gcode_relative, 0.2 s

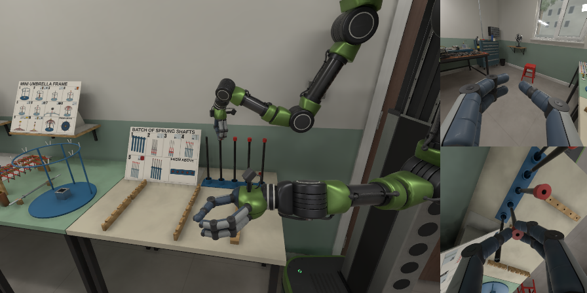R 576 -300 992, -1 8 -100, -43 90 8, 5, tips 0 -9 143, 12 10 145, -12 15 146. L 603 332 1045, 87 49 -8, 49 -87 -3, 16, tips 0 17 146, 12 -16 147, -12 -16 146. Base. Camera 562 679 1364, 1 -92 -40, -100 -1 -2

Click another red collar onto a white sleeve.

T1 G91 G1 X0.1 Y-0.8 Z9.2 A0.0 B0.0 C0.0 S0.0
T1 M100 (thumb) 0.0 0.6 -0.9
T1 M100 (middle) 0.0 0.9 1.0
T2 G91 G1 X0.8 Y-0.3 Z-0.4 A0.0 B0.0 C0.0 S16.3
